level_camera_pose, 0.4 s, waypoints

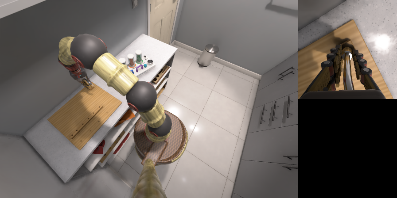R -508 729 503, -6 100 3, 87 3 49, 22. Base. Camera 795, 0 89 45, 100 -1 0
R373682376494600503587503549022 B500500500

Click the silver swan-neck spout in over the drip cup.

R374673376495600503587503549012
